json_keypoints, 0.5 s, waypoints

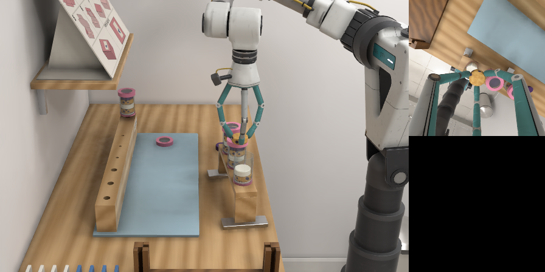R 389 -63 230, 0 -1 -100, -11 -99 1, 37, tips 0 -25 199, 23 13 199, -21 12 199. Base. Camera 684 1235 868, -14 -89 -43, -99 15 1
{"arm": {"points": [388.3, -61.6, 349.7, 391.7, -34.0, 229.5, 385.6, -91.1, 229.9], "thumb": [0.0, -24.8, 199.3], "index": [22.5, 13.0, 199.2], "middle": [-21.4, 12.1, 199.5]}, "base": [0.0, 0.0, 0.000]}

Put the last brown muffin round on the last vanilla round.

{"arm": {"points": [376.4, -46.3, 330.0, 379.1, -19.7, 209.9, 373.4, -73.4, 210.0], "thumb": [0.0, -23.2, 198.6], "index": [20.8, 12.4, 198.9], "middle": [-19.8, 10.6, 198.4]}, "base": [0.1, 0.0, 0.000]}
